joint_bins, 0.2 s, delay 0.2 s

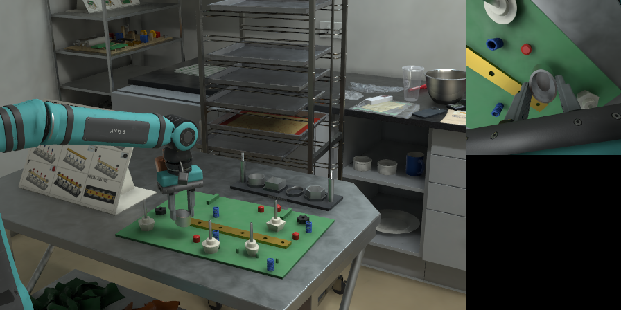R joints -7 -11 118 0 73 -73, 522 61 72, 0 0 -100, -99 16 0, 39. Camera -188 -1311 799, 50 79 -35, 84 -55 -3

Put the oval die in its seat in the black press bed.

128 143 111 127 128 153 68
